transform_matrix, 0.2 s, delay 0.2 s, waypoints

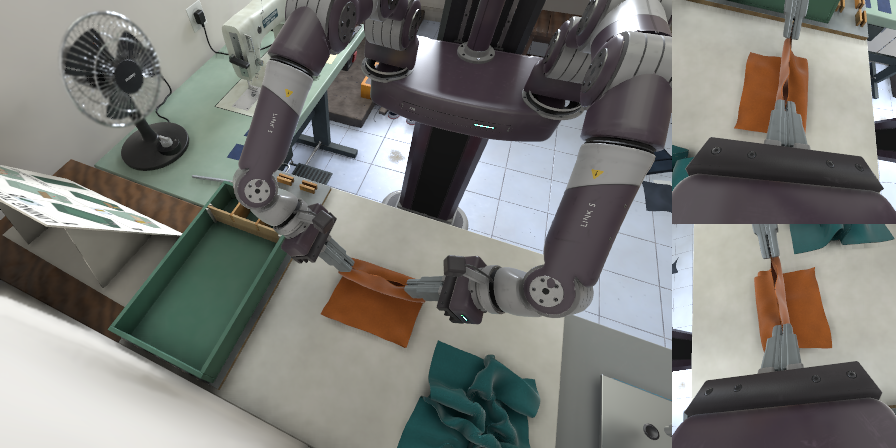R 562 -101 91, -1 66 -75, 100 0 -1, 2. L 560 37 91, -2 -71 -70, -100 2 0, 2. Base. Camera 814 15 657, -49 -25 -84, -39 92 -4
right matrix: 0.002 1.000 -0.006 0.562 0.749 0.003 0.663 -0.101 0.663 -0.006 -0.749 0.091; gripper: 0.002
left matrix: -0.015 -1.000 -0.017 0.560 -0.699 0.023 -0.715 0.037 0.715 0.001 -0.699 0.091; gripper: 0.002
base: 0.000 0.000 0.000

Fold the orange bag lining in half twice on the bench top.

right matrix: 0.002 1.000 0.003 0.572 0.748 -0.004 0.664 -0.101 0.664 0.001 -0.748 0.080; gripper: 0.000
left matrix: -0.017 -1.000 -0.006 0.570 -0.699 0.016 -0.715 0.037 0.715 -0.007 -0.699 0.081
base: 0.000 0.000 -0.001
